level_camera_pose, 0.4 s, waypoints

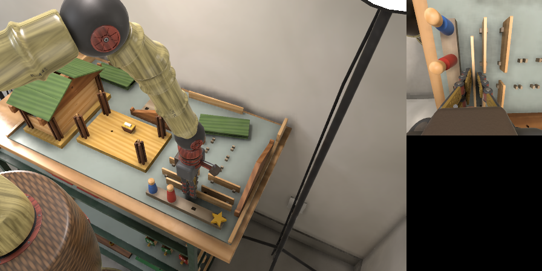R -33 983 584, 0 100 0, 44 0 90, 15. Base. Camera 1025, 0 77 63, 100 0 0
R492746396500600500544500590015 B500500500

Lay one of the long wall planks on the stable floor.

R492746396500600500544500590000
